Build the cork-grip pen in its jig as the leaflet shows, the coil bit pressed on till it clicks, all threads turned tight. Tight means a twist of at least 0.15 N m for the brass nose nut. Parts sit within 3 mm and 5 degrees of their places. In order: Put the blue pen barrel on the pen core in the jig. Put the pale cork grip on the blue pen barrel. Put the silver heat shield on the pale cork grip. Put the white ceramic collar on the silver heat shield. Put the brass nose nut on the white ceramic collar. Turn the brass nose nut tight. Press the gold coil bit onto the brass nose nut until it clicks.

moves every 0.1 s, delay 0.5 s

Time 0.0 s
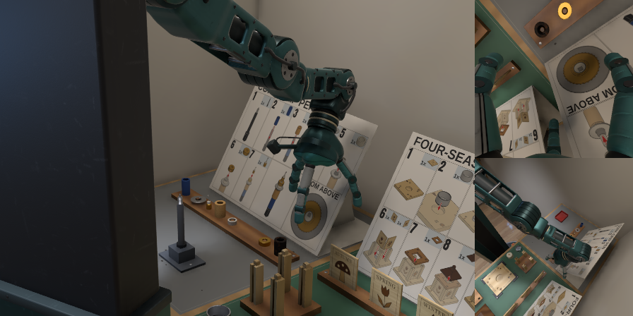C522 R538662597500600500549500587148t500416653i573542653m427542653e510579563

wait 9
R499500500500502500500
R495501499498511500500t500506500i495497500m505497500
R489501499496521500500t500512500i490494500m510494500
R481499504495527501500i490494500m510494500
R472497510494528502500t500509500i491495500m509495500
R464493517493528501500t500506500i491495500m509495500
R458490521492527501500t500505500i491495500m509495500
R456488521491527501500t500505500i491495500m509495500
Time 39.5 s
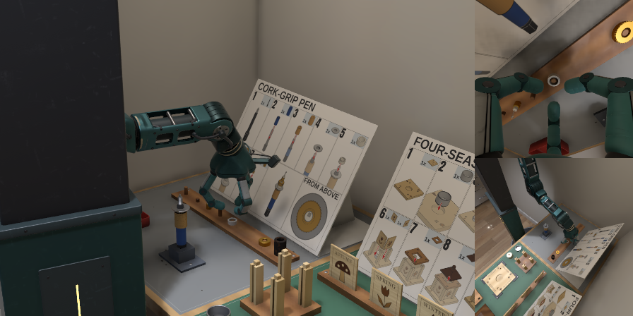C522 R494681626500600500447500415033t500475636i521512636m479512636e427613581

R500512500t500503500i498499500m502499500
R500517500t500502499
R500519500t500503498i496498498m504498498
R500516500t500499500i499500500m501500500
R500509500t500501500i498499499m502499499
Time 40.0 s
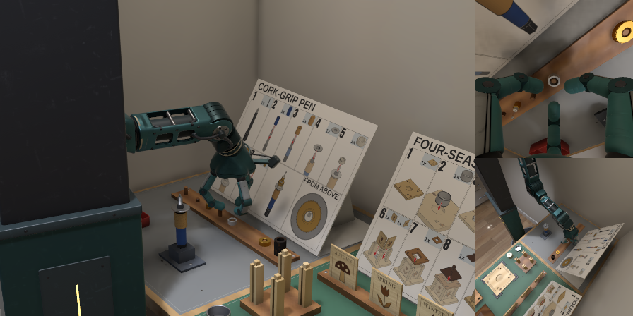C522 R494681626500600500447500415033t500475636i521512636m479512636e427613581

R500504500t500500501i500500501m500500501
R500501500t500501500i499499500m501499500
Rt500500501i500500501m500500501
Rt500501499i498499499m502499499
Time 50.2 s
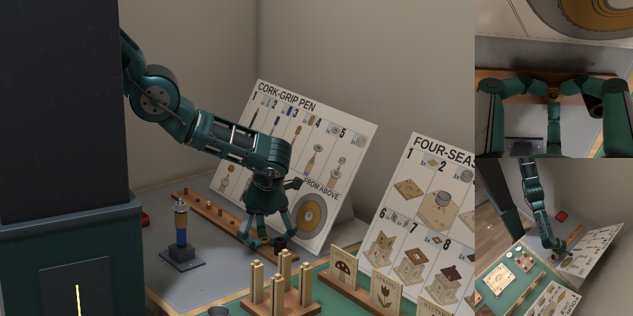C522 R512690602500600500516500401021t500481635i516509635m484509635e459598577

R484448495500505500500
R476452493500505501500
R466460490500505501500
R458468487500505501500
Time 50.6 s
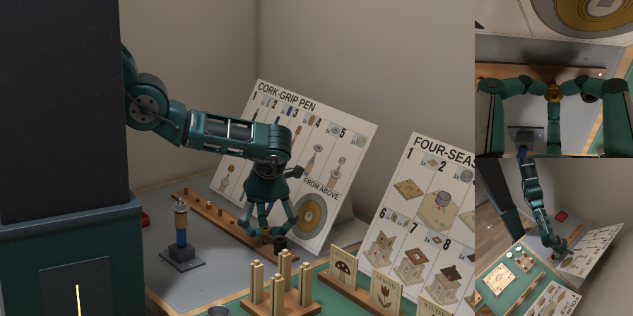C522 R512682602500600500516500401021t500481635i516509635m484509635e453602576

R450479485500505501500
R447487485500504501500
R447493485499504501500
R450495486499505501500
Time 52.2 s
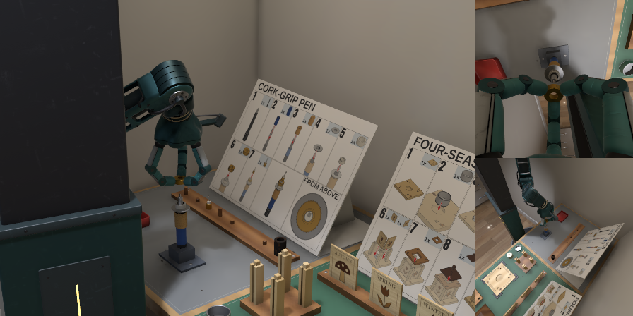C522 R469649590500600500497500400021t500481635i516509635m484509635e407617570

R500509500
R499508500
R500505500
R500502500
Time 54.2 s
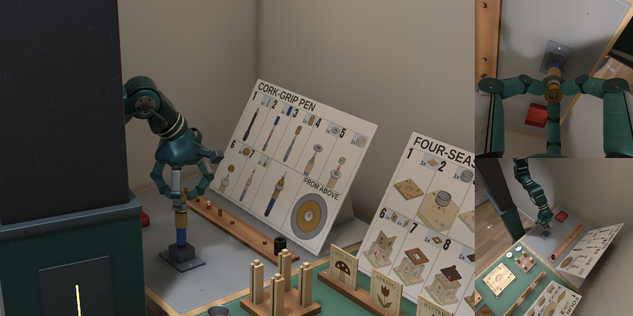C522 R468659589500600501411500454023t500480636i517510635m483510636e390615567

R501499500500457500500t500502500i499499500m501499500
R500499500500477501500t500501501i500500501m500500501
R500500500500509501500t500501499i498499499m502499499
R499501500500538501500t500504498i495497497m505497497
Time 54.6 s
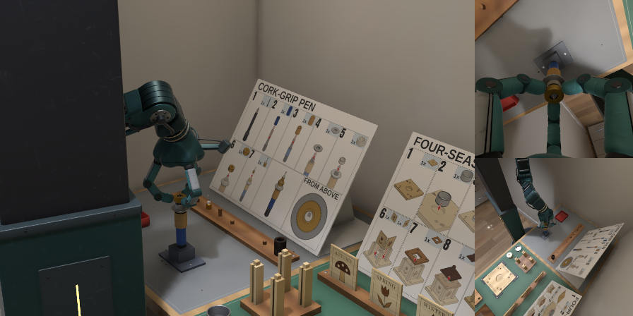C522 R468659589500600500465500406026t500479636i518510636m482511636e396616570

R498500499500554501500t500506496i492495495m508495495
R499500499500557500500t500505497i493496496m507496496
R500499500500557499500t500504498i495497497m505497497
R500499500500555499500t500503499i496498498m504498498
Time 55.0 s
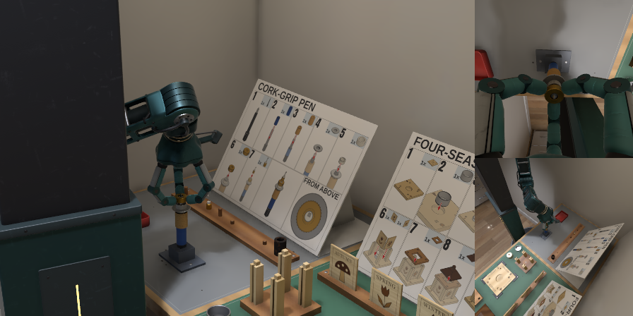C522 R469659589501600500514500401024t500480636i518510636m482510636e406617570

R501499501500543499500t500501499i498499499m502499499
R501499501500525499500t500500499i500500499m500500499
R500499500500496499500t500499500i501500500m499500500
R500500500499468499500t500498500i501501500m499501500
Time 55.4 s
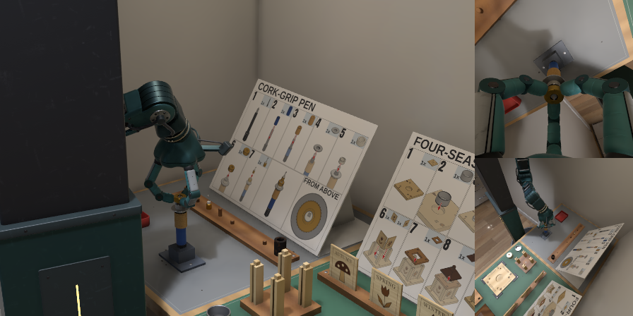C522 R468659589499600500443499418021t500482635i516509635m484509635e396616570

R500500500499451500500
R501500500500445500500
R501500500501443500500
R501500500501442500500
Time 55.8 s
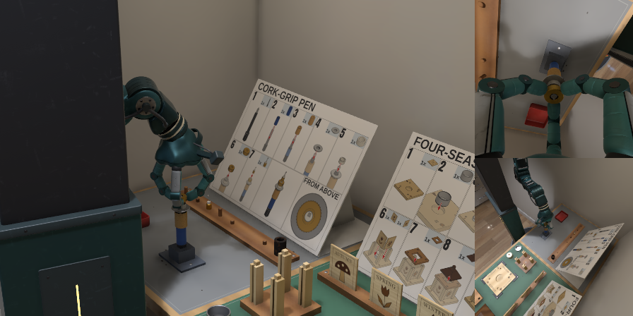C522 R468659589499600501410500456023t500481636i517510635m483510636e390615567

R501499500501452501500t500501500m501500500
R500499500500470501500t500504499i496498498m504498498
R500500499500498501500t500506497i492496496m508495495
R499501500500530501500t500506497
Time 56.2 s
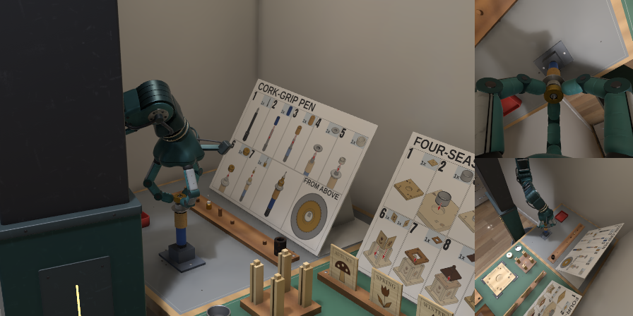C522 R468659589500600499459500409025t500479636i518510636m482510636e395616569

R499500500500551501500t500503499i496498498m505497498
R498500500500557500500m504498498
R499500500500558500500
R500500500499557500500t500502499
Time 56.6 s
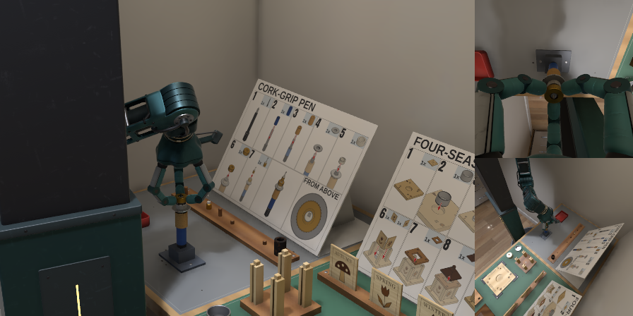C522 R469659589501600500515500401022t500481636i517510635m483510636e406617570

R501500500499547499500t500501499i498499499m502499499
R501500500500531498500t500501500i499500500m501500500
R500500500500505499500t500499500i501500500m499500500
R500500500500476500500t500498500i501501500m499501500
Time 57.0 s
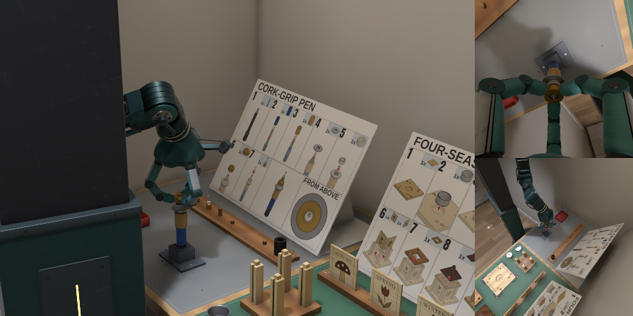C522 R468659589499600500448500415021t500481635i516509635m484509635e397616570

R500500500500455500500i502501500
R501500500500446500500
R501500500500443500500t500499500m499500500
R501500500501443500500
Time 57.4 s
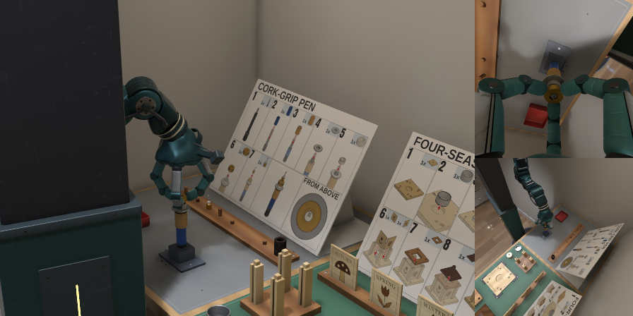C522 R468659589500600500410500456022t500481636i516509635m483510636e390615567

R501500500501448500500t500500501i501501501
R501499500500465500500t500504499i497498499m504498498
R500499500500488501500t500502500i499499501m502499500
R499500500500521501500t500502499i497498499m503498499
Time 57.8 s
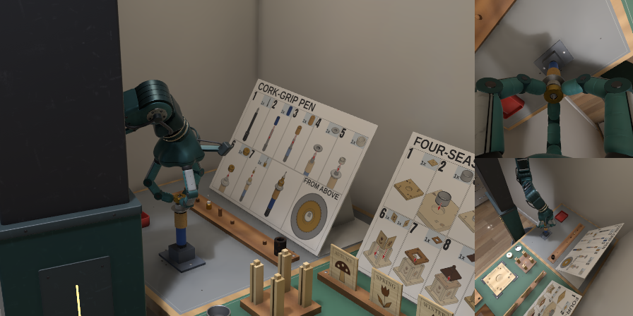C522 R468659589500600499454499411025t500479636i518510635m482510636e395616569

R499501500500546501500t500503498i496497497m505497497
R499500500500556500500t500504497i494497496m506497496
R499500500500558500500t500505498i494496497m506496497
R500500500500557499500
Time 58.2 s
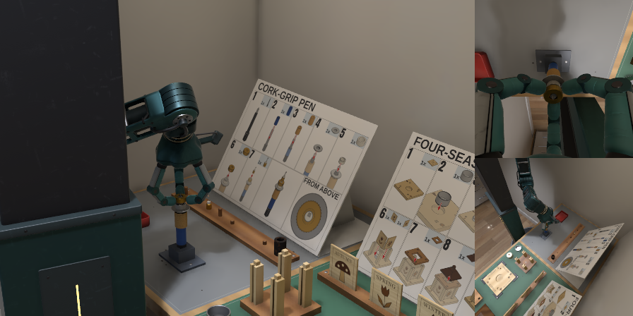C522 R469659589501600500514500401024t500480636i518510635m482510635e406617570

R501499500499552499500t500503499i496498498m504498498
R501499500500536499500t500501499i499499499m501499499
R501499500500519499500t500499500i501500500m499500500
R500500500500508499500t500498499i501501499m499501499
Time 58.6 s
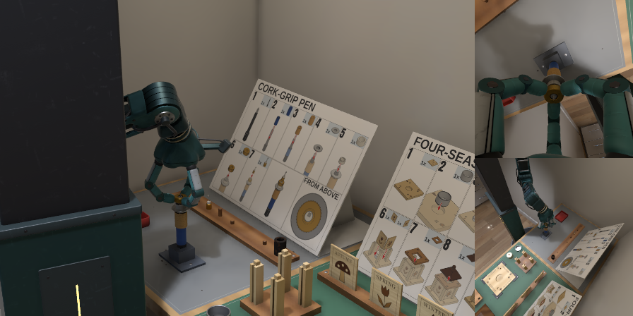C522 R468659589499600500453500411021t500481635i516509635m484509635e398616570

hold
hold
hold
R500500500499478500500
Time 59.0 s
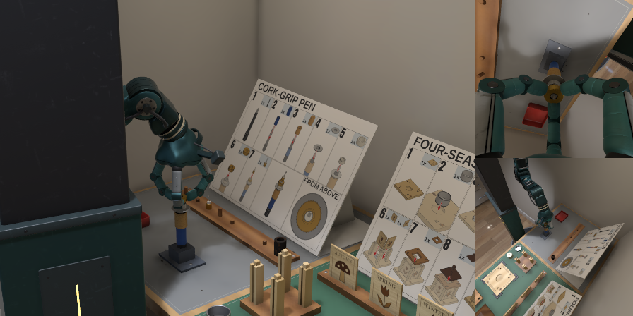C522 R468659589499600501410500456021t500481635i516509635m484510636e390615567

R500500500499457500500
R501499500500446500500
R501500500501444500500
R501500500501443500500
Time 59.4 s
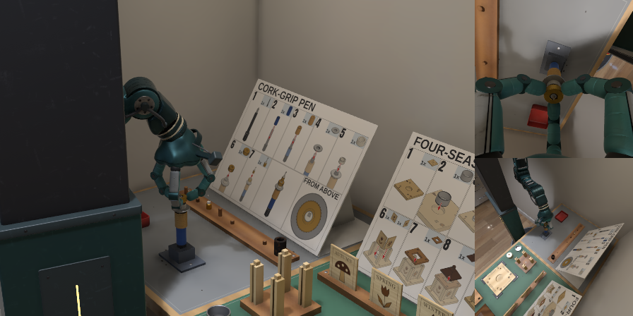C522 R468659589500600501408500460024t500479635i517510634m482510635e390615566

R501500500500444501500t500501502i501500502m500500502
R500499500500457501500t500500501i500500501m500500501
R500500500500477501500t500504499i496498498m504498498
R500500499500508501500t500507497i491495495m509495495
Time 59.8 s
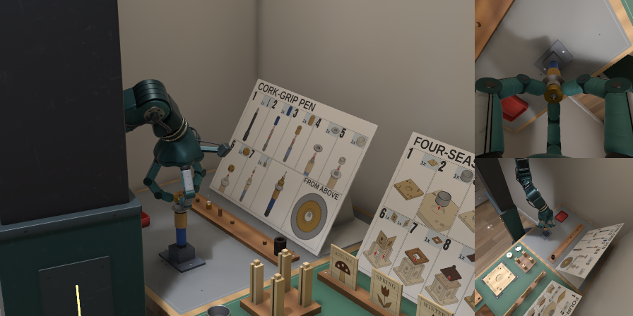C522 R468659589500600499447499415024t500479635i518510634m482510635e393616569

R499500499500537501500
R499500500500554500500i493496497
R499500500500558500500t500504498i494497497m506496497
R499500500500558500500t500503498i496498498m505497497
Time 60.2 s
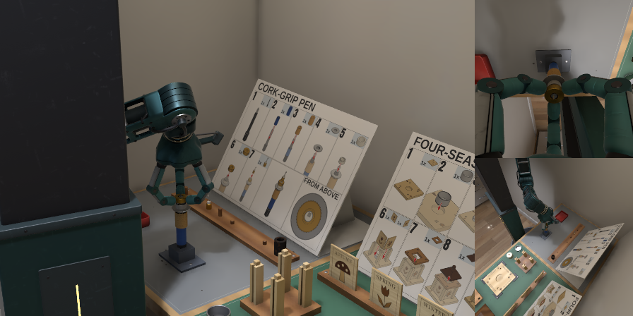C522 R469659589501600500513500401025t500480636i518510636m482510636e405617570

R500500500500556499500t500502499m504498498
R501500501500542499500t500501499i498499499m502499499
R501500500500525499500t500500501i499500500m500500499
R500500500499497499500t500499500i501500500m499500500
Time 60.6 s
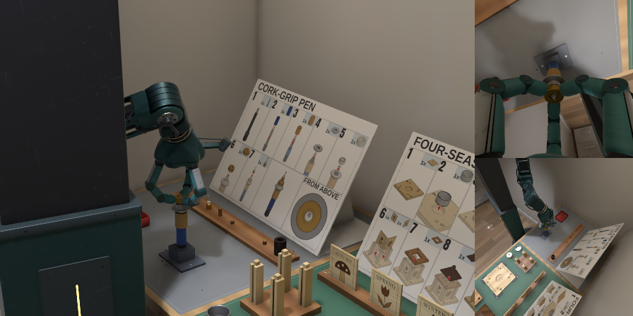C522 R469659589499600500461500408020t500482635i516509635m484509635e399616570

R500500500499469499500t500498500i502501500m499501500
R500500500500451500500
R501500500500444500500
R501500500500442500500
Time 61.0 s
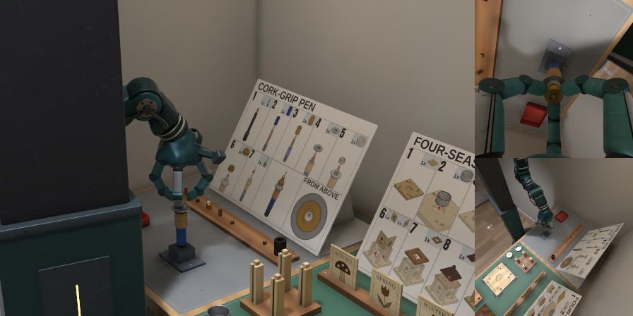C522 R468659589499600501411500454021t500481635i516509635m484510636e390615567

R501500500501442500500
R501499500501452501500t500501500i500500501m501499500
R500499500500470501500t500504498i496498498m505497497
R500500500500499501500t500507497i492495496m509495495
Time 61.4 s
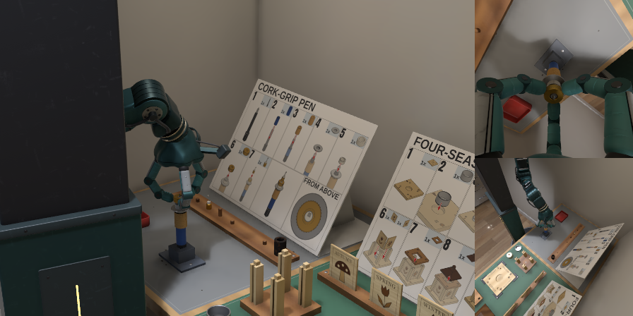C522 R468659589500600500441500419025t500479636i518510635m482510636e393616569

R499501500500530501500
R499500499500550501500t500504498i495497497m505497497
R499500500500557500500
R499500500499558499500
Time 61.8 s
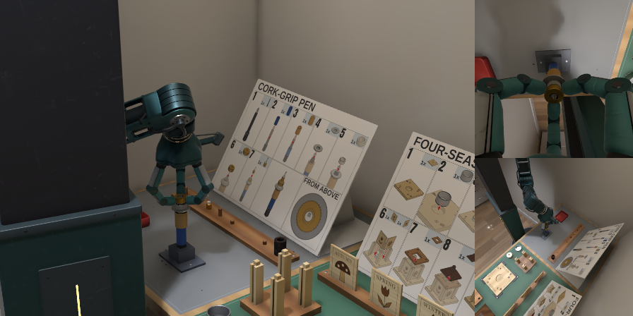C522 R469659589501600500511500401025t500480636i518511635m482510636e405617570

R500500500499557499500t500503499i496498498m504498498
R501500500500547499500t500501499i498499499m502499499
R501499500500530499500t500501500i499500500m501500500
R500500500500505499500t500499500i501500500m499500500
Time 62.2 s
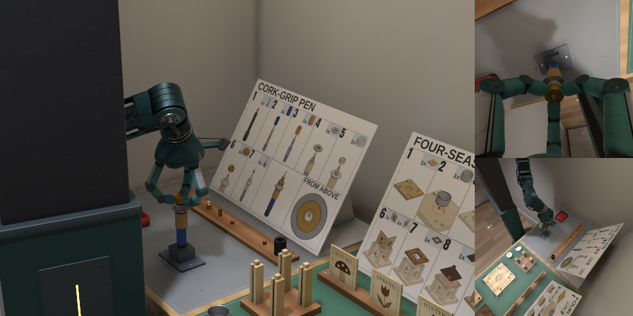C522 R468659589499600500467500406021t500482635i516509635m484509635e400617570

R500500500500476500500t500498500i501501500m499501500
R500500500500456500500
R501500500500446500500
R501500500500443500500
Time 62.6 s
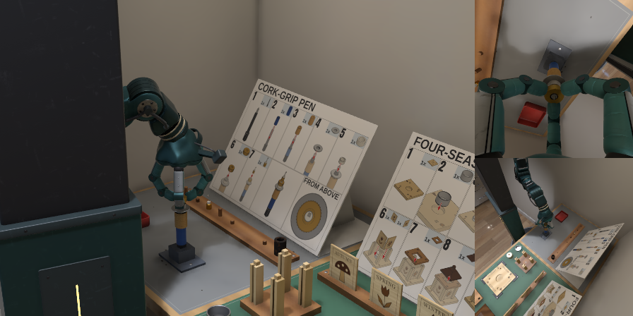C522 R468659589499600500412499452021t500481635i517510635m484509635e391615567

R501500500501442500500
R501500500501447500500t500500501i501501501m500500501
R501499500501464501500t500503499i497498499m504498498
R500499500500489501500t500506498i493496497m507496496
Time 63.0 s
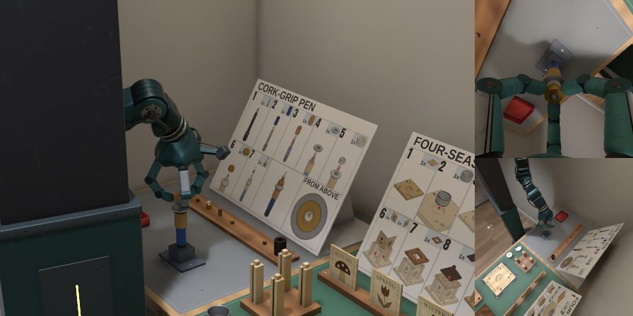C522 R468659589500600500436499423025t500479635i518510635m482510636e392616568

R500500500500521501500t500507496i491495495m509495494
R499501500500546501500t500504498i495497497m505497497
R499500500500556500500
R499500500499558499500i496498498
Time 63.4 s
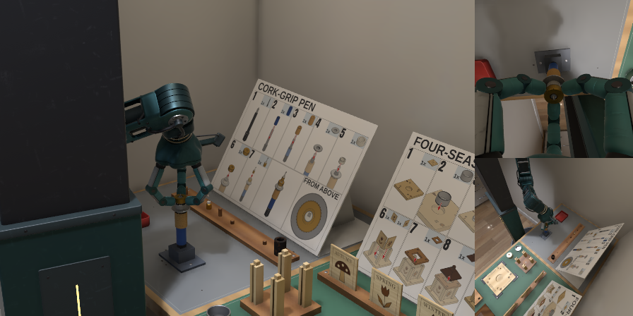C522 R469660589501600500509500400025t500479636i518511635m482510636e404617570

R499500500499557499500
R500500500500552499500t500502499i497498498m503498498
R501499500500535499500t500501500i499499500m501499500
R501499500500514499500t500499500i501500500m499500500
